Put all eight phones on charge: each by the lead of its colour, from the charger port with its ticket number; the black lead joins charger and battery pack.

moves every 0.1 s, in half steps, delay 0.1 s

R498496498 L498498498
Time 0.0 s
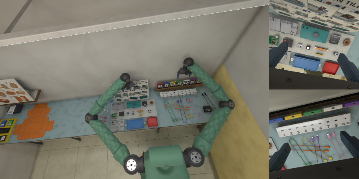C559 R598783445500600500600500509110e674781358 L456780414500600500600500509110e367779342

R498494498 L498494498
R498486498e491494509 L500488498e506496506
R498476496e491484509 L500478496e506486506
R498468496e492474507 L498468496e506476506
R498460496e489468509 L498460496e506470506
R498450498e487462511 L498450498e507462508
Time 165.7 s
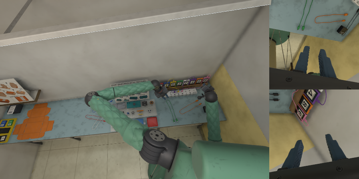C559 R636766401529557577427461556043e633804255 L543772382552583482584454529022e403700350

R498610502479524492493e461502507 L384442522494518466500
R498608500479522492500e461500511 L388446520494520466500
R498610500479522490492e461498515 L384446520494520466500
R498608500481522490500 L384448520494516470500
R498606500481522492500 L388450520495514474500
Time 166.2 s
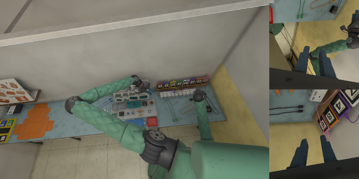C559 R635796403549567556439480577028e623805254 L511757388571563467570431519022e386676329

R500608500481522492500 L397454516496510482500
R498606500483520494500 L417464512497506490500
R500604498485516496500 L444476507
R500604498487512495503e499490528 L466484502
R500596498494508497500e521490526 L486490498500502500500
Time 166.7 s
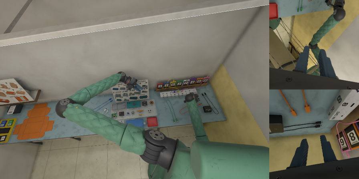C559 R635823403561570537452496588028e617804258 L490748392576553462562424517022e382665319

R502586496496504498500e517492520
R502560496498502500496
R500534498
R498514498
hold
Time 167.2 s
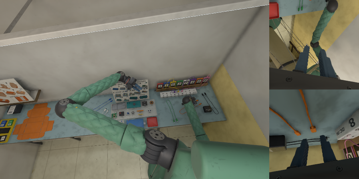C559 R635844403564570531456500590027e620803261 L488748392575553461562424517022e382664318

hold
hold
hold
hold
R502496498
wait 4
R502498498
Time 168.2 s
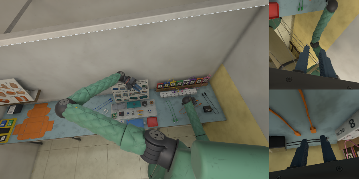C559 R635844403564571531456500590027e620803261 L488748392575553461562424517022e382664318

R504498498
hold
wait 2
R510500503
R521506508
R532518512500502502500
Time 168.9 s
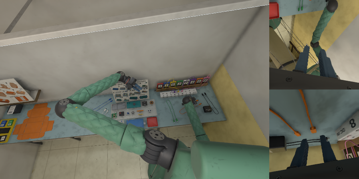C559 R636844404564571531456500590027e620803261 L488748392575553461562424517022e382664318

R538530514500504502500
R532532512
R521528508
R510522503
R504514500
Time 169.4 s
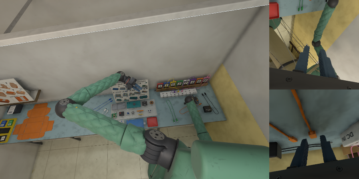C559 R643851407564571530457500591027e624801265 L488748392575553461562424517022e382664318

R500506498
hold
hold
R502496498500500500473
hold
hold
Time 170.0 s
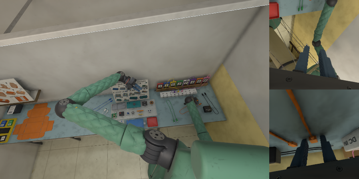C559 R644855408564571530457500590027e624801266 L488748392575553461562424517022e382664318

hold
hold
hold
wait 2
R500486498
R500470498502502502500
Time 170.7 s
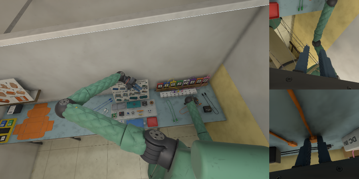C559 R644854408564571530457500590015e624801266 L488748392575553461562424517022e382664318

R498454500507510509500
R496442502512520519500
R493444507520532534500e473492525
R491450509528544545500e481490528
R487456512530550551500e497488529
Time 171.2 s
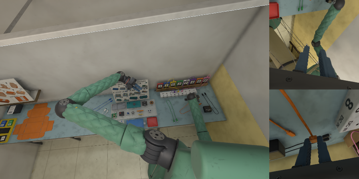C559 R643842409554579528477482596015e620801266 L488748392575553461562424517022e382664318

R486460514530550553500e497488527
R484468518532550553500e499490522
R478470521533552554500e506492517
R477476523533550554500e500494514
R475478525535552554500e497496508
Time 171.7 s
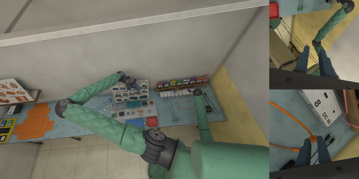C559 R638833414526590534537458583015e620800269 L488748392575553461562424517022e382664318

R473484525532550553500e502498504
R473488527533550554500e506500499
R475498527533550554500e493504493
R477512525535552554500e490506485
R485528522534550552500e494508481
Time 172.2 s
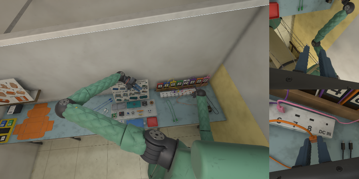C559 R631832422503584554587471540015e620800267 L488748392575553461562424517022e382664318

R493534523532548549500e494506487
R497532539523536538500e504494516
R498522555515520520500
R500510550507508509500
R498502532
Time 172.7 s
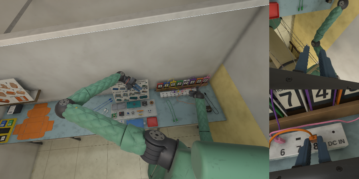C559 R629840433497571571600499506015e619801267 L488748392575553461562424517022e382664318

R500498514
hold
hold
hold
hold
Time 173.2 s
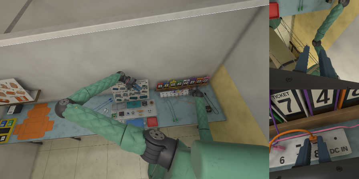C559 R628840437497570571600499506015e619799271 L488748392575553461562424517022e381664318

hold
R500500500
R498500500500502502500
R498502498
R500504496
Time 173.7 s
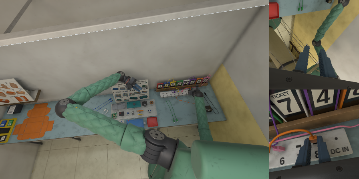C559 R628840437497571571600499506015e619799271 L488748392575553461562424517022e382664318

R502508498
R502510498
R502510500
R502514500
R500518500
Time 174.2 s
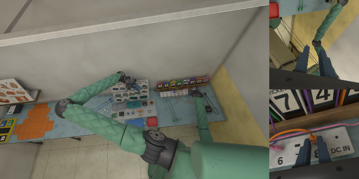C559 R628842437497570571600500505015e619799272 L488747392575553461562424517022e382664318

R500520502
hold
hold
R500504498
R502498498
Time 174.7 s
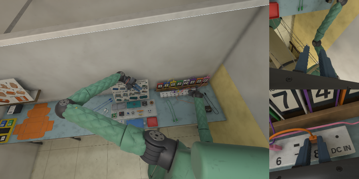C559 R628844437497570572600500505015e619798272 L488748392575553461562424517022e382665319

R500496498
hold
hold
hold
R500496498500498500514
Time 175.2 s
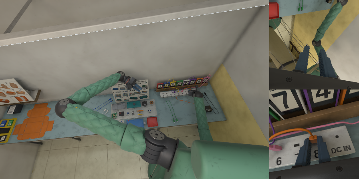C559 R628844437497571571600500505015e619799272 L488748392575553461562424517022e382664318

R500496498500498500513
hold
R502498496
hold
hold
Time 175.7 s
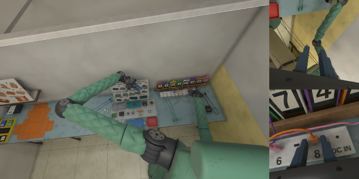C559 R628844437496571571600499506028e619799272 L488748392575553461562424517022e382664318

hold
R501486488
R501470476
R503448455
R505426441
R504410431
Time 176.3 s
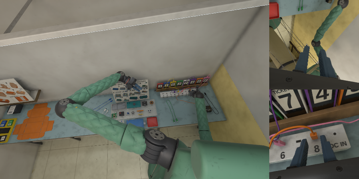C559 R628838432496571571600499506028e619801267 L488748392575553461562424517022e382664318

R504404429
R504404431
R503416441
R503436457
R503460473
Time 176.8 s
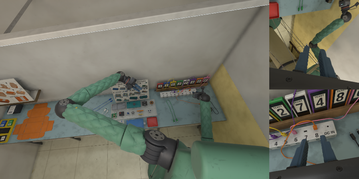C559 R629814414496570571600499506028e619806253 L488747392575553461562424517022e382664318

R503480488
R501492494
hold
hold
hold
Re489496511
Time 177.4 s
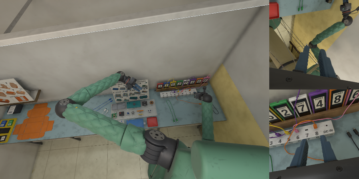C559 R629809411496571571600499506028e619806251 L488748392575553461562424517022e382664318

R503498496500498496500
R503500496499494488500e493498511
R505502493496488482500e493498511
R505504491495484476500e493496511
R507506489494482470500e495496509
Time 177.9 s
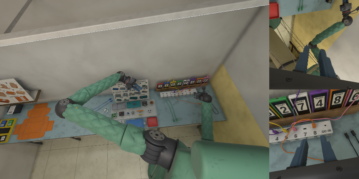C559 R630810411498572570599492511028e618806252 L488748392575553461562424517022e382665318

R507508487492478467500e495498509
R508506487492476463500e493498511
R510504487489472459500e493498511
R510506485487470455500e493496511
R512504484484468452500e491496511
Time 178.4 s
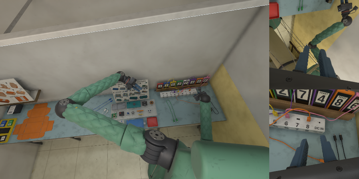C559 R632812408508576565587463533028e617806251 L488748392575553461562424517022e382664318

R514504482482466450500e491496511
R514502480480462448500e491498511
R516502480478462448500e491498511
R516500480476462449500e491496511
R515496478474464451500e491496511
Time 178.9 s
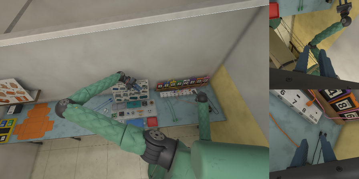C559 R635814404524579556546439565028e615806251 L488748392575553461562424517022e382665318

R515494478472464451500e491496511
R515494478470464453500e492496513
R514492480468466455500e492496513
R514490480469468457500e492498513
R514488480471472463500e493498511
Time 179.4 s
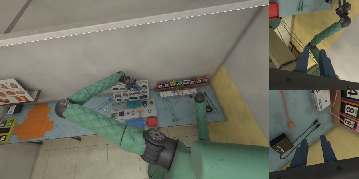C559 R639813399542578547493452587028e613806251 L488748392575553461562424517022e382664318

R512488480472474467500e493496509
R510488483474476469500e493496509
R510488483477478473500e493496511
R508490485477482477500e495498511
R507490487482486482500e495496513
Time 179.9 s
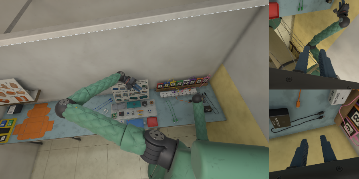C559 R642811394555573539460482590028e612806251 L488748392575553461562424517022e382664318

R505490489486490486500e495496513
R503492492489492489500e495496513
R503494494493494493500e497496512
hold
hold
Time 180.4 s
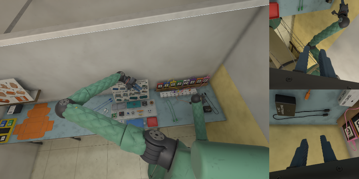C559 R643809392561571535450500587028e612806251 L488748392575553461562424517022e382664318

R500500498
R500512496500502500500
R498526496500502500503
R494554497500504500500e518500502
R491578495500506500496e534502500
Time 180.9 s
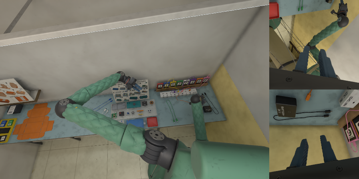C559 R643812392562571535451500587028e611806251 L488748392575553461562424517022e382664318

R493590493500506500500e520502500
R491584495500506502492
R493562495
R496536497
R498516496500502500500
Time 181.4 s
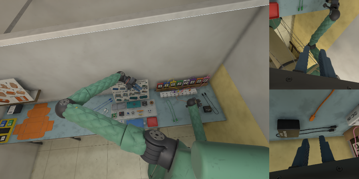C559 R640833392563571531455500589023e615807248 L488748392575553461562424517022e382665318

hold
hold
hold
R508504501500502500500
R515510504500510500500
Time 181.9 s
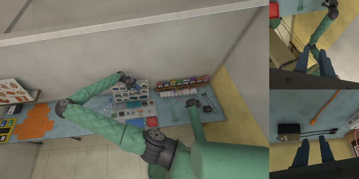C559 R640836392563571531456500590023e615807248 L488748392575553461562424517022e382665318

R519516508500524502500e492486547
R521522508500538502500e512478569
R527528509500552500500e531468589
R533532508500558500500e526462600
R531534508500550502500e509462592
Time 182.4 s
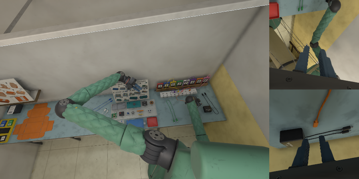C559 R646843394570571508488500599023e618803260 L488748392575553461562424517022e382665318

R525536509500536502500e505466574
R521536508500522500500e507472556
R517532504
R510522501
R504514500
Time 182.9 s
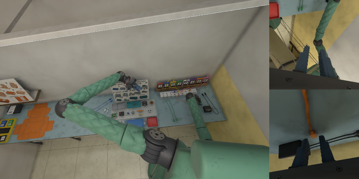C559 R652853397570571492511500599023e621797275 L488748392575553461562424517022e381664318

R502508500
R500502500502498502477
R500498498
R502496496500500500500
hold
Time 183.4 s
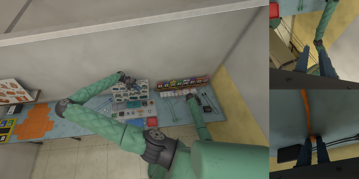C559 R652855397569572493511500599011e621797275 L488748392575553461562424517022e382664318

hold
hold
R500484498
R500466500
R502440504505504505500
R503418510512512513500
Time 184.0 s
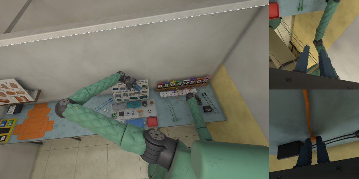C559 R652852397570571493511500599011e621797275 L488748392575553461562424517022e382664318

R505408522527524525500
R506408532539536538500e498484532
R507412543548544545500e499480538
R510424553550546546500e505478540
R510430563552546550500e509476541
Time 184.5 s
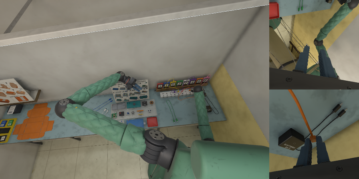C559 R654829405547588500538480590011e620795278 L488748392575553461562424517022e381664318

R508440570552546550500e508476537
R507446576552546550500e512478535
R508450582554546550500e508480531
R508456584554546550500e507484525
R506458586552546550500e509486521
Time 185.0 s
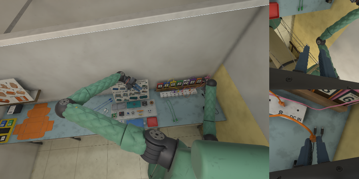C559 R656814425509594534583474550011e622791286 L488748392575553461562424517022e381664318

R505462592552544548500e505484526
R503472596545540543500e512478531
R499494595532526528500e515466544
R498518583518512512500e511458555
R495528557508506503500e506464548
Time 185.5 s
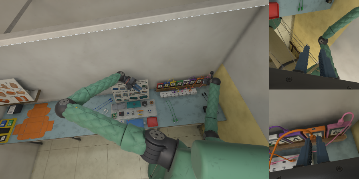C559 R656807450494573568600499509011e625786293 L488748392575553461562424517022e381664318

R497526523502502500500
R498516502
hold
R502498496
hold
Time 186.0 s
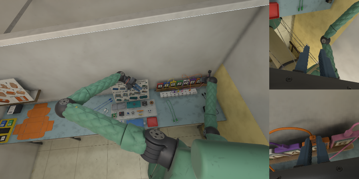C559 R655812459495570571600501507011e625782297 L488748392575553461562424517022e381664318

hold
hold
R500498498
R500500498
R500502496
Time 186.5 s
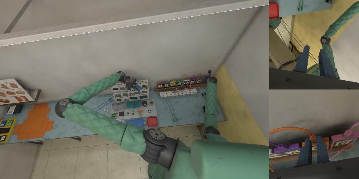C559 R655813459495571571600500507011e625782297 L488748392575553461562424517022e381664318

R500504496
R502508498
R502510498
R502510498498502500500
R500512498
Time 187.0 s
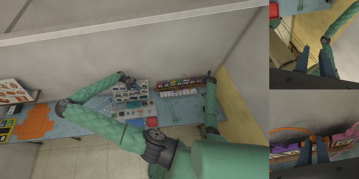C559 R655814459495570571600500507011e625782297 L488748392575553461562424517022e381664318

R500514498498500500500
R500518498
hold
hold
R501504494
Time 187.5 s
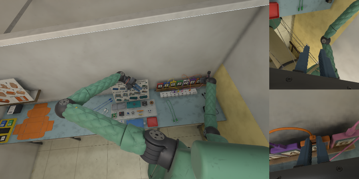C559 R655816459495570571600500506011e625782298 L488748392575553461562424517022e382664318

R501498494
R502496496
hold
hold
hold
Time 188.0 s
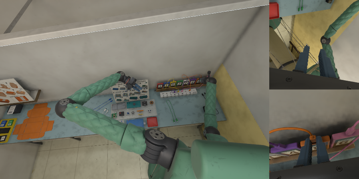C559 R655816459495571570600501507011e625782298 L488748392575553461562424517022e381664318

R500496496500500500515
R500496496500500500513
hold
hold
hold
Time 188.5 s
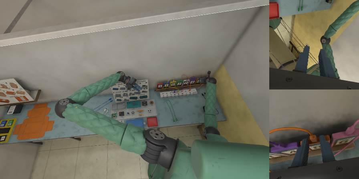C559 R655816459495571570600500507025e625782297 L488748392575553461562424517022e381664318

hold
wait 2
R503488488 L513504492
R503476473 L529512488
R502458451 L552524480498500504500
R500442432 L571536471497500506504
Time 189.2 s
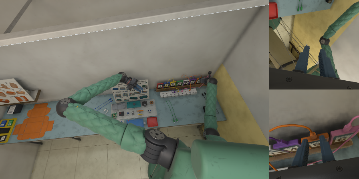C559 R656813455495571570600501506024e625784295 L492750391575553461563424517022e382665319

R499434407 L585546468495502511500
R497432392500500502500e476540438 L591552467494502517500
R495446376499502506500e503544421 L593556467492502521500
R492462368495502513500e518544413 L591556467491504523500
R491474362493504523500 L593558467491504523500
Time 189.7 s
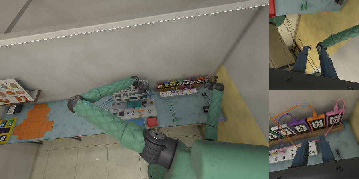C559 R654797427494571570600503505024e622796277 L515764383566560456573435520026e387680331

R490478362492506531500 L591560469491504523500
R489482358488506538500 L589564469491504525500e567590573
R490484362487506542500e477522438 L585564470491504523500e573582570
R489484360485508544500e477520438 L585566470491504523500
R491486358485508544500e465518442 L583570470491504525500
